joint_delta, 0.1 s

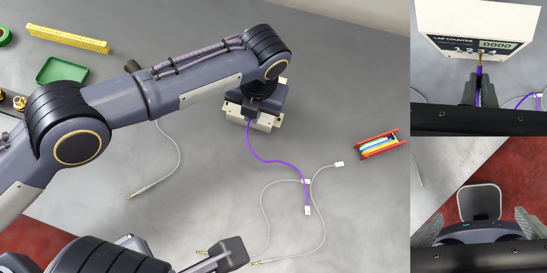R joints -50 21 -11 86 -12 86 41, 377 -18 319, 0 0 -100, 0 -100 0, 110. L joints -3 68 -7 32 -14 81 41, 685 220 88, 0 1 -100, 62 -78 0, 7. Torso joints 536. Camera 437 -50 787, 18 37 -91, 86 -51 -4

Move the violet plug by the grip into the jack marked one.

R501501500499500500499500 L487472499548500486513494
